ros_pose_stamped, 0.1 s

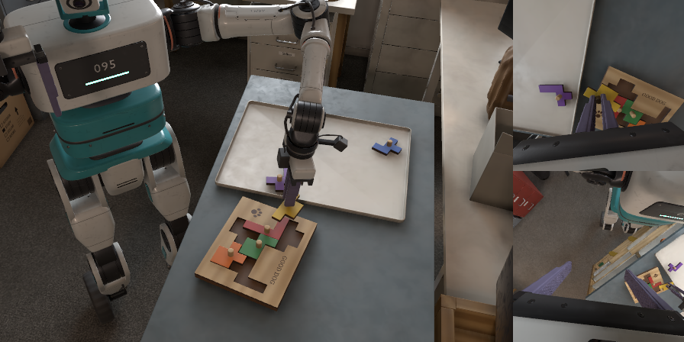R 312 -203 405, 0 0 -100, 0 100 0, 128. L 478 296 79, -5 -7 -100, 93 -37 -2, 12. Base. Camera 1134 -173 1023, -59 34 -73, 48 87 2
right_pose: {position: {x: 0.3122, y: -0.2034, z: 0.4051}, orientation: {x: 0.000, y: 1.000, z: 0.000, w: 0.001}}
right_gripper: {position: 0.1280}
left_pose: {position: {x: 0.4781, y: 0.2964, z: 0.0793}, orientation: {x: 0.828, y: 0.560, z: -0.040, w: 0.017}}
left_gripper: {position: 0.0125}
base: {forward: 0.0000, left: 0.0000, turn_left: 0.000}

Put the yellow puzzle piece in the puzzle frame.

right_pose: {position: {x: 0.3120, y: -0.2034, z: 0.4050}, orientation: {x: 0.000, y: 1.000, z: 0.000, w: 0.000}}
left_pose: {position: {x: 0.5173, y: 0.2756, z: 0.0730}, orientation: {x: 0.796, y: 0.604, z: -0.036, w: 0.024}}
left_gripper: {position: 0.0003}
base: {forward: 0.0001, left: 0.0000, turn_left: 0.000}
